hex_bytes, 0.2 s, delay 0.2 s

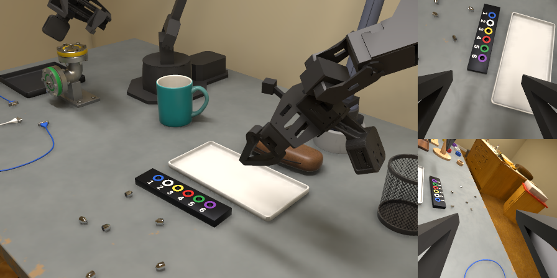R -258 229 901, 23 21 -95, -73 -61 -31, 54. L 72 318 557, -49 79 36, 53 -5 85, 66. Camera 460, 0 48 88, 100 0 0

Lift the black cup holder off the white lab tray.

8317C38F88618F069564D84D8018CC7DD77D853000
